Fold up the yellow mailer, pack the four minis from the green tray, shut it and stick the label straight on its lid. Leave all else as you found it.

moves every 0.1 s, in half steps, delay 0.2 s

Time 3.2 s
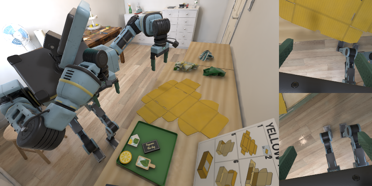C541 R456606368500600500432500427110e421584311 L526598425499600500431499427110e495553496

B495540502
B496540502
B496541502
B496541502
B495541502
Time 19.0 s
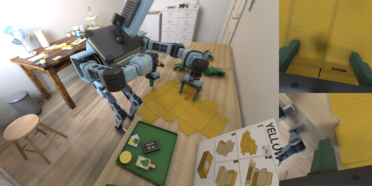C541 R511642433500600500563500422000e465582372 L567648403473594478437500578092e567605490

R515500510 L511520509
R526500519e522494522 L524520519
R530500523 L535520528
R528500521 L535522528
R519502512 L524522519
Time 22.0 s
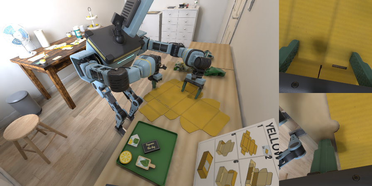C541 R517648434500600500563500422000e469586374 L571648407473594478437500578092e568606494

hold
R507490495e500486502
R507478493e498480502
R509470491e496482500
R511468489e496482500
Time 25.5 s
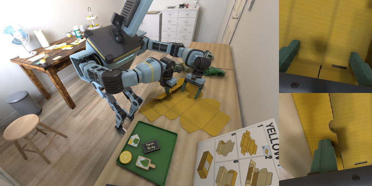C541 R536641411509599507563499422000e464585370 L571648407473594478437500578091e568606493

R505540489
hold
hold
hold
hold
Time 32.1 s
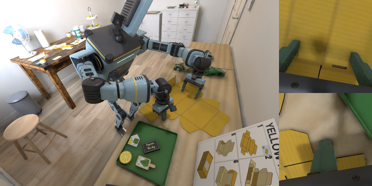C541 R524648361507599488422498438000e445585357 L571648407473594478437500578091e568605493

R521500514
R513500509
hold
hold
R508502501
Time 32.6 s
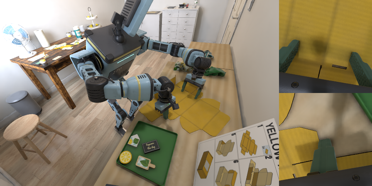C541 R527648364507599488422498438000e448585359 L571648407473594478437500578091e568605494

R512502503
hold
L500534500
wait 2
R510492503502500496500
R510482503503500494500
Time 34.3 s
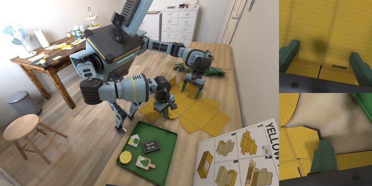C541 R528646364518598496422512438000e442587356 L571648407473594478437500577091e568605494

R511494507509500489500
R513486507518500480500
R517478512523500472500
R521474514521500472500
R526476519516498480500
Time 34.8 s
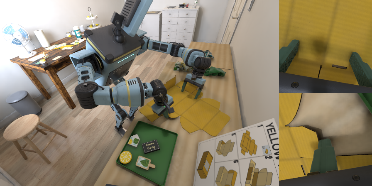C541 R529644365532595507425530441000e436590353 L571648407473594478437500577091e568605494

R532480522509498487500
R536484524504500496500
R536486524500500502500
R537490526491500511500e556472524
R537496526484500518500
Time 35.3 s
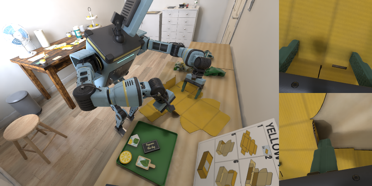C541 R536638371540590515429541443000e438590354 L571648407473594478437500577091e568605494

R539504526481500524500
R536512524479502528500
R534518522477502528500
R528522519479500526500
R523526515484500520500
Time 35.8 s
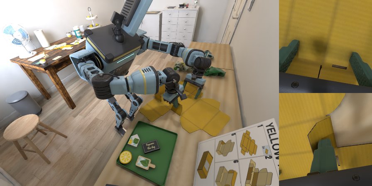C541 R545639378519598498423514438000e459584366 L571648407473594478437500578091e568605494

R515530510491500513500
R510530505495500506500
R506526501
R504516500
hold
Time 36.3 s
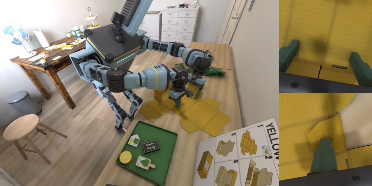C541 R548646381509599489422500438000e468586374 L571648407473594478437500578091e568605494

hold
R503476506500500502540e503480506
R504448517500496502540e501468508
R499448526502482500540e496466502
R493470529502464500540e489480493
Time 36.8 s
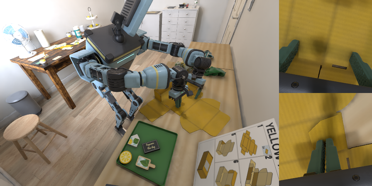C541 R549640382509599489422500437019e469583375 L571648407473594478437500578091e568605494

R491484527502450502533
R489494525502444502500
R487498523504440502500
R487500523504440502500
R487502525504440502500
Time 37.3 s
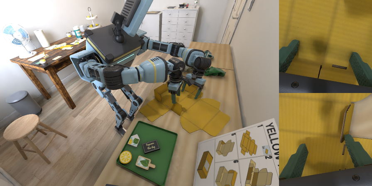C541 R545635390512599495458500409067e465581372 L571648407473594478437500578091e568605494

R487502525502440502500e489498491
R485504525502440502500
R487504527502440500500
R487510529502440498500
R489512531500440496500
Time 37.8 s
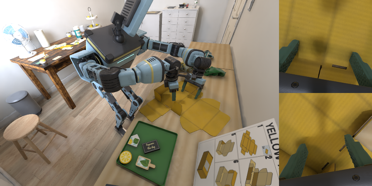C541 R541635397512599503513502401066e462582369 L571648407473594478437500578091e568605494

R491516529501442494500
R491520527501444494500e491514491
R492534519500458498500e498518496
R496550514502476500500e502524498
R499550506502490500500
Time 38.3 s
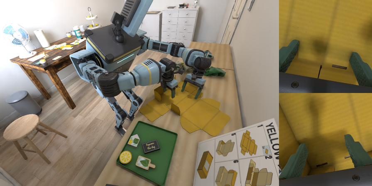C541 R537640405514599510559500419066e460586367 L571648407473594478437500578091e568605494

R502536500
R502530498
R502526498
R502526498
hold
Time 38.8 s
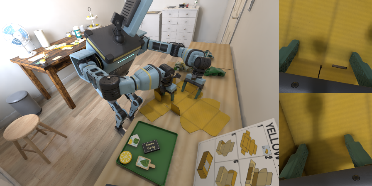C541 R537647406514598511563500422066e461591366 L571648407473594478437500578091e568605493

hold
R502528498 L502502500500500498460
R502530498 L506474503502494498460
R502532498 L517460506504474498460
L529464509508454497460
L535478512514442498460
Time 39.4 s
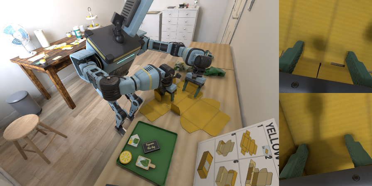C541 R537647406513598512563501422066e461591366 L573643408476594478431499572062e569603494

L537480512514440500460e505472509
L539482514514440500467
L540484516514440500500
L538492516512442499500
L537494514510442497500
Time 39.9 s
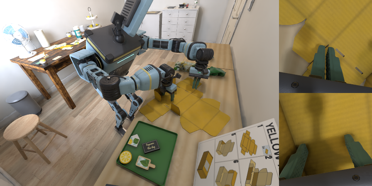C541 R537647406513598512563501422066e461591366 L582637412488597481403493525000e570597496

L539500514509440495500
L539502514505438494500
L538506516505440494500e503494512
L536510516505440494500e503490508
L535514514505442494500
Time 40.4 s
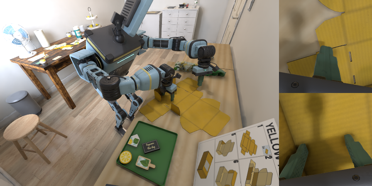C541 R537647406513598511563501422066e461590366 L591636417502599485405497469000e571595498

L529524511503448494500
L519538506502468496500
L510552503
L506538499
hold
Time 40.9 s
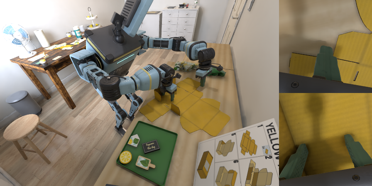C541 R537647406513598511563501422066e461591366 L597644420511599490422502437000e571597499

hold
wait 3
L504506496
hold
hold
hold
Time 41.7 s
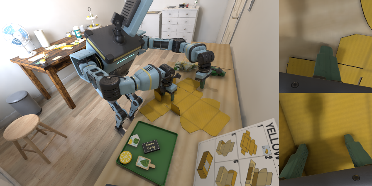C541 R537647406513598511563501422066e461591366 L598646419511599490422502438000e571598499

L504512498
L504520498
L502524498
L502522498
L502516498
hold
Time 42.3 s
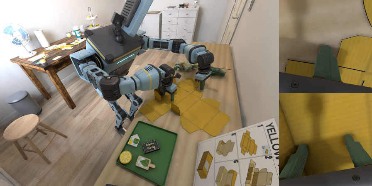C541 R537647406513598511563501422066e461591366 L598649419511599490422502438000e571600499

hold
L497508494
L491506489
L486504484
L486502482
L491502489
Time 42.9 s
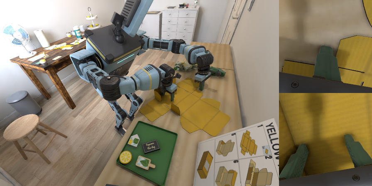C541 R537647406513598511563501422066e461591366 L596649418511599490422502438000e570600498

hold
hold
L498494496498500502500
L497484494498500504500
L495476493498500504500
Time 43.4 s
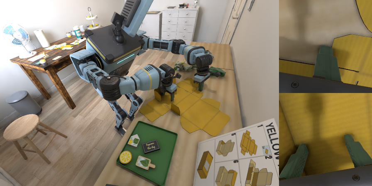C541 R537647406513598511563501422066e461591366 L595648417511599490422502437000e570600497

L493476491
L491476491e498480496
L491480491
L502500498495502508500
L511526507490500515500
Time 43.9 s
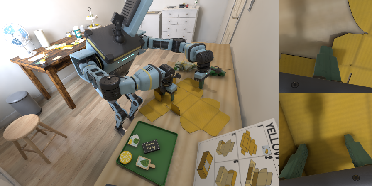C541 R537647406513598511563501422066e461590366 L593642416510599489422501437000e570596497

L513538507488500517500
L508536503488500515500
L502524496493500509500
L497510494495500506500
L495492491491500511500
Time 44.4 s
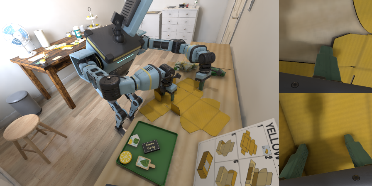C541 R537647406513598511563501422066e461590366 L595649417498598480423486438000e571602501

L493484489484500520500
L489478487479500526500
L484474484477502528500
L478476480483502522500
L473482475491500513500
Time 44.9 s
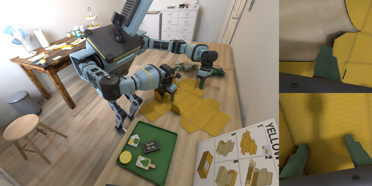C541 R537647406513598511563501422066e461590366 L593643415482592466427464442000e572604504

L469486470498500504500
L469488470502500498500
L469490470509500489500
L469496470516500482500e489474469
L467504470521500476500e486470458
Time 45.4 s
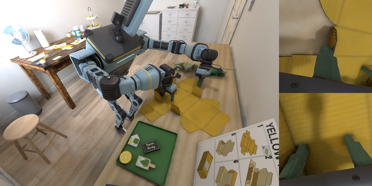C541 R537647406513598511563501422066e461590366 L585638409480592465428463442000e571603499

L469512470523500474500e481472454
L473520473521500474500e479482451
L478524478519500474500
L484528484516500480500
L489530487511500487500
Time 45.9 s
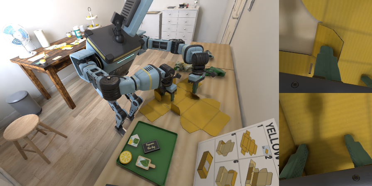C541 R537647406513598511563501422066e461591366 L576641402503599483422492438000e566597487

L495530491
L499528494
L500518496
L502510498
hold
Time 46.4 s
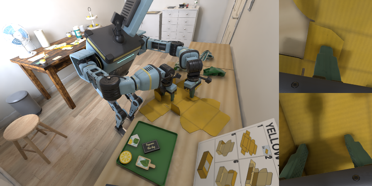C541 R537647406513598511563501422066e461591366 L574647400509599488422500438000e564598484

hold
L500486496504500502520
L501462494
L505442494504500504500
L512440499506500505500
L529444509506500505500
L544454519507500507500
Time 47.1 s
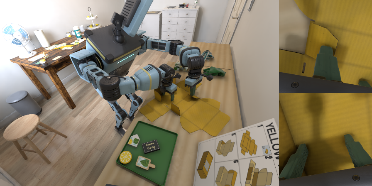C541 R537647406513598511563501422066e461591366 L574638400507599491422500438000e562593480

L544488519507500507500
L529524511506500505500
L515544506
L508542501e504514500
L504526498e504504504
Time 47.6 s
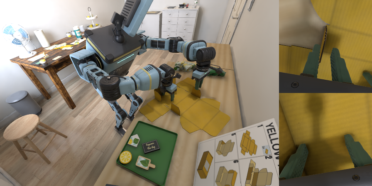C541 R537647406513598512563501422066e461591366 L582634404503600496422500438020e561592479

L502512498
hold
hold
L502502498502500500497
hold
